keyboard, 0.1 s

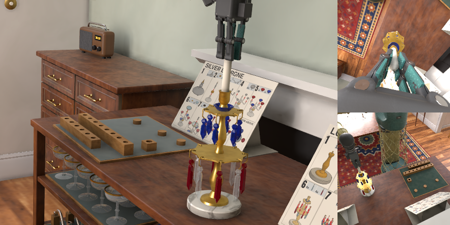R 171 220 1439, 0 100 0, 71 0 70, 16. Base. Camera 657, 2 26 96, 100 -7 0

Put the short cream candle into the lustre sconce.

> f1 x3
